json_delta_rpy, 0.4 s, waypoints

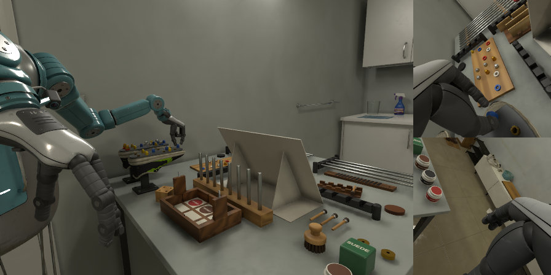R 409 -5 274, 0 0 -100, 100 0 0, 96, tips 15 -12 123, 21 106 124, 4 106 125. L 108 785 192, 0 0 -100, -36 -93 0, 9, tips 15 -30 125, 15 -64 126, 7 -44 70. Base. Camera 660 -182 416, -38 91 -18, 92 38 -4

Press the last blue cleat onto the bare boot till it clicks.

{"left": {"position": {"x": 3.2, "y": 15.4, "z": 10.1}, "thumb": {"thumb_x": 0.2, "thumb_y": 0.0, "thumb_z": 0.0}, "index": {"index_x": 0.3, "index_y": 0.4, "index_z": 0.0}, "middle": {"middle_x": -1.0, "middle_y": 0.0, "middle_z": 2.5}}}
